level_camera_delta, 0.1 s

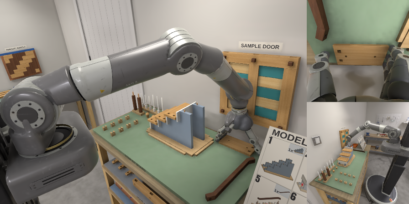R 335 605 799, 9 99 8, -64 -1 77, 152, tips 0 -96 174, 30 95 175, 0 95 176, -30 94 176. Base. Camera 647, -4 41 91, 99 11 0

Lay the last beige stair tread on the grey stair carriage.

R504500495500500500500t500500500i500500500m500500500r500499500 B500500500
